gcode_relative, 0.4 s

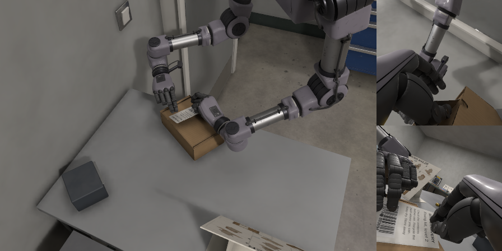R 401 -14 119, -6 65 -76, 12 76 64, 0, tips 14 40 123, 21 49 125, 5 49 125, -12 42 60, -27 38 55. L 315 -18 103, 49 -70 -52, 1 60 -80, 27, tips 15 -25 123, 22 -67 125, 5 -66 125, -11 -41 62, -27 -39 55. Base. Camera 508 776 1012, -12 -61 -78, -97 25 -5

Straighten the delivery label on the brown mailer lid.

T2 G91 G1 X0.1 Y-0.1 Z0.3 A0.0 B0.0 C0.0 S34.9
T2 M100 (little) 0.1 0.5 1.9
